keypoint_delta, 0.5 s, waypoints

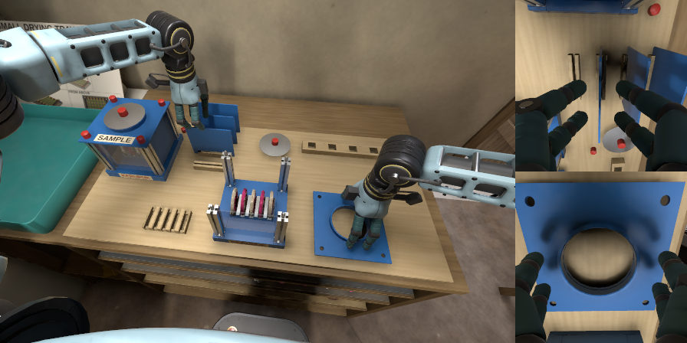R 236 525 239, 0 100 -1, -11 -1 -99, 112, tips 19 -64 131, 19 64 131, -19 64 131, -19 -64 131. L -164 428 482, 1 100 5, 11 -5 99, 28, tips 19 22 131, 19 -22 131, -19 -22 131, -19 22 131. Base. Head 7 54. Camera 1457, 0 81 59, 100 0 0

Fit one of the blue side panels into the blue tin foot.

Ri500501500m500500500r500500500 L501518501497501487499499509t500495500i500506500m500505500r500496500 B500501500
